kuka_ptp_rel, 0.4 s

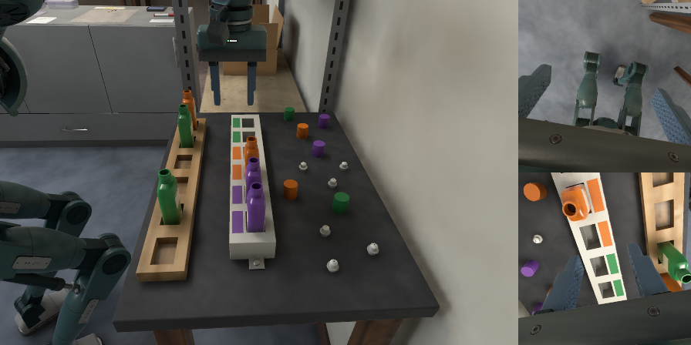R joints -6 122 3 90 -58 87 -45, 387 -498 176, 0 0 -100, -73 68 0, 50. L joints 151 25 -120 87 -38 97 -130, 398 124 319, 0 0 -100, 0 -100 0, 110. Torso joints 252. Base. Camera 16 -906 420, 59 54 -60, 69 -72 3

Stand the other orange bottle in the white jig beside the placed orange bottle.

R: PTP_REL {A1 -6.01, A2 6.24, A3 7.24, A4 8.89, A5 4.60, A6 -6.01, A7 11.89}
L: PTP_REL {A1 0.02, A2 0.04, A3 0.00, A4 0.05, A5 0.00, A6 -0.01, A7 0.01}
